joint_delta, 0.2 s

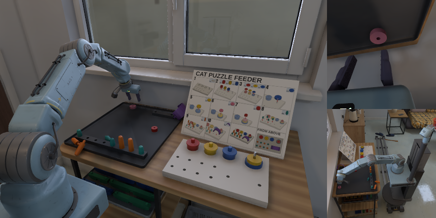R joints -24 62 -17 61 1 50 -4, 761 182 70, 30 -1 -96, 1 100 -1, 52. Torso joints 493. Base. Camera -156 -474 532, 81 39 -44, 42 -91 -3

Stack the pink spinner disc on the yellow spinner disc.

R491530498464501501517500 B500500500
